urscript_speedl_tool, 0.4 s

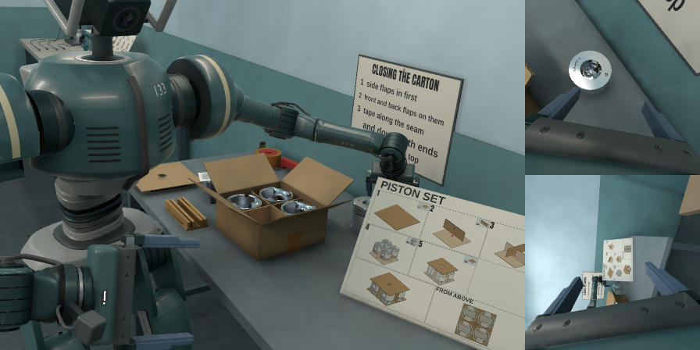R -79 387 580, 89 20 42, -1 92 -40, 110. L 395 575 1387, 20 83 52, 96 -5 -29, 110. Base. Camera 733, 2 36 93, 100 -5 0

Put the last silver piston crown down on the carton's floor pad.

speedl(in_tool([0.000, 0.000, 0.000, 0.00, 0.00, 0.00]), a=5) # right
rq_move(0) # right
speedl(in_tool([0.000, -0.051, 0.080, 0.43, 0.04, -0.56]), a=5) # left
rq_move(0) # left
set_base([0.000, 0.000, 0.000])
